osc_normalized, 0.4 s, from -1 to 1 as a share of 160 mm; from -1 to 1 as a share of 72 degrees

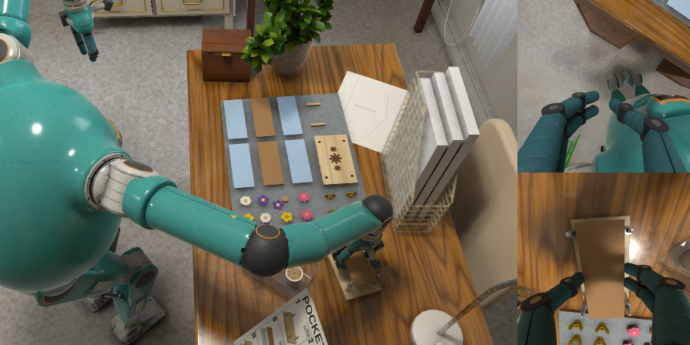R 424 -625 60, 0 -1 -100, -88 48 -1, 53, tips 0 -35 145, 12 35 146, -12 35 146. L 253 149 321, 0 1 -100, -26 -97 0, 14, tips 0 16 146, 12 -14 147, -12 -14 147. Base. Camera -173 -789 1271, 42 35 -84, 70 -71 5

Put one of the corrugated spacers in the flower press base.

[0.000, -0.004, -0.156, 0.000, 0.000, 0.000, 0.40, 0.000, 0.000, 0.000, 0.000, 0.000, 0.000, 0.000, 0.000, 0.000, 0.000, 0.000, 0.000, 0.000, 0.000, 0.000, 0.77, 0.000, 0.000, 0.000, 0.000, 0.000, 0.000, 0.000, 0.000, 0.000, 0.000, 0.000, 0.000]
